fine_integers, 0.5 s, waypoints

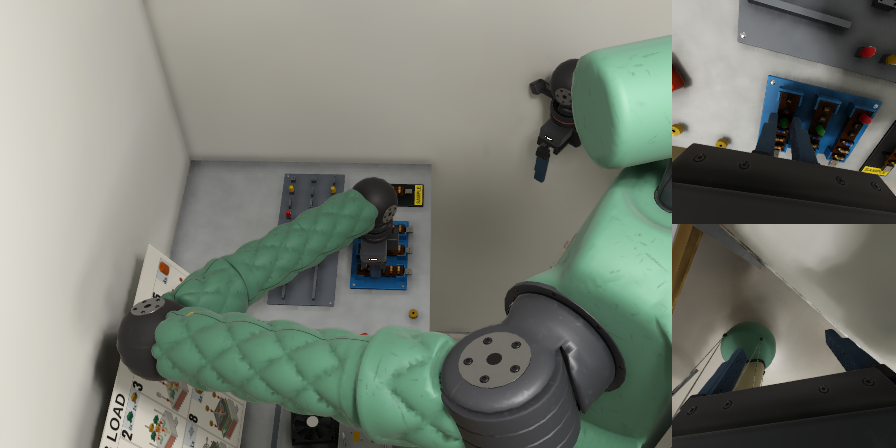R 424 -465 978, 1 1 -100, 1 -100 -1, 110. L 568 -77 887, 0 0 -100, 63 -78 0, 19. Base. Camera -105 630 2359, 44 -40 -80, -73 -68 -6
42444,-46483,97810,-31330,-163,-133,11000,56849,-7691,88728,29622,10437,-10,1893,0,0,0

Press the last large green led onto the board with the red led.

42442,-46487,97800,-31318,-163,-131,11000,58709,-7339,90724,29618,10432,21,1893,-4,0,1
